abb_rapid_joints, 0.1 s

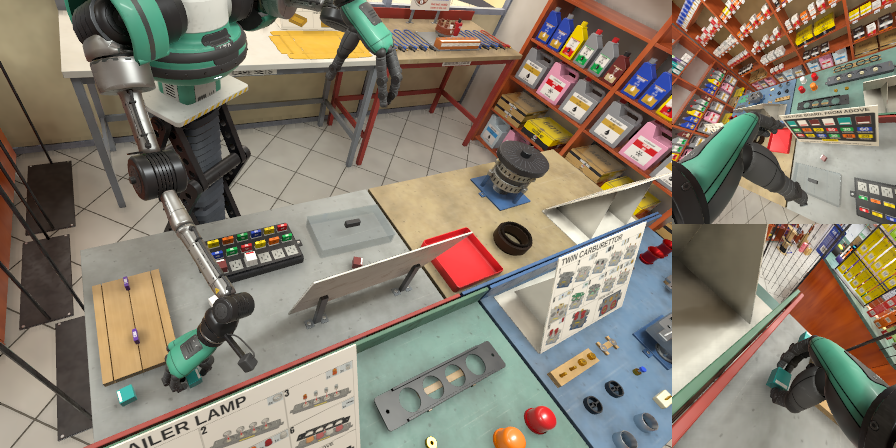R joints 33 18 11 44 -29 -86 100, 448 -533 32, -1 0 -100, -44 -90 0, 29, tips 15 24 124, 23 69 125, 6 67 125, -10 40 66, -21 39 60. L joints 97 0 -59 76 52 -108 61, 490 -85 554, 0 0 -100, -100 0 0, 96, tips 15 12 123, 21 -106 124, 4 -106 125, -13 -107 122, -28 -104 102. Torso joints 441. Base. Camera 710 -685 871, -20 64 -74, 86 48 19
T_ROB_R: MoveAbsJ [32.9,17.8,11.2,44.3,-28.7,-85.9,99.9], vmax, fine, tool0;
T_ROB_R: g_MoveTo 28.7;
T_ROB_R: Set_thumb [15.5,24.2,124.4];
T_ROB_R: Set_index [23.3,68.9,125.0];
T_ROB_R: Set_middle [6.3,66.9,125.1];
T_ROB_R: Set_ring [-10.0,39.9,65.8];
T_ROB_R: Set_little [-21.5,38.7,59.5];
T_ROB_L: MoveAbsJ [97.0,0.3,-58.9,76.4,51.5,-108.3,61.2], vmax, fine, tool0;
T_ROB_L: g_MoveTo 96.0;
T_ROB_L: Set_thumb [15.1,12.0,123.1];
T_ROB_L: Set_index [21.1,-105.7,124.2];
T_ROB_L: Set_middle [4.0,-106.2,125.3];
T_ROB_L: Set_ring [-12.5,-106.9,121.6];
T_ROB_L: Set_little [-28.1,-104.4,102.2];
Set_torso [440.8];
Set_base [0.0,0.0,0.0];

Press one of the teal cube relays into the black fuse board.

T_ROB_R: MoveAbsJ [33.2,17.8,11.2,43.8,-28.7,-85.7,100.1], vmax, fine, tool0;
T_ROB_R: g_MoveTo 22.7;
T_ROB_R: Set_thumb [15.0,26.1,124.4];
T_ROB_R: Set_index [23.3,64.9,125.0];
T_ROB_R: Set_middle [6.3,64.5,125.6];
T_ROB_R: Set_ring [-10.1,40.8,65.1];
T_ROB_R: Set_little [-21.1,39.2,59.2];
T_ROB_L: MoveAbsJ [97.0,0.3,-58.9,76.3,51.5,-108.3,61.1], vmax, fine, tool0;
Set_base [0.0,0.1,0.0];
